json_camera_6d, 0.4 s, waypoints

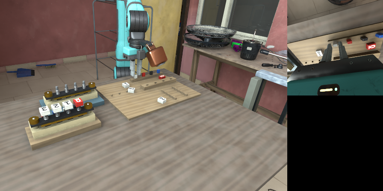R -36 -104 947, -5 88 47, 81 -24 54, 22. Camera 402, 5 -88 -47
{"arm": {"position": [-0.036, -0.104, 0.947], "rotation": [-0.583, -0.408, 0.703, 0.811, -0.235, 0.536], "gripper": 0.022}}

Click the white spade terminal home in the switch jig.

{"arm": {"position": [-0.037, -0.095, 0.952], "rotation": [-0.581, -0.408, 0.704, 0.812, -0.241, 0.531], "gripper": 0.022}}
